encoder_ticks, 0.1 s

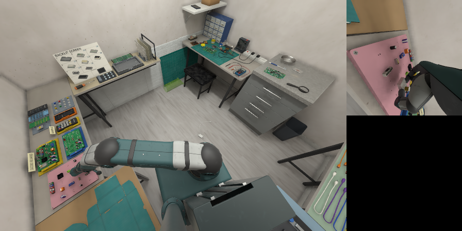R joints -70 75 69 -13 -50, 332 683 842, 56 17 -81, -30 96 0, 11, tips 18 28 107, 18 64 108, 6 44 64. Torso joints 745. Base. Camera 6 151 1684, 51 -18 -84, -32 -95 0
1257,2897,2831,1901,1480,11,18,28,107,18,64,108,6,44,64,745,0,0,2048

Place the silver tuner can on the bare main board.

1253,2842,2881,1905,1481,0,17,31,105,19,59,105,6,45,62,745,0,0,2048
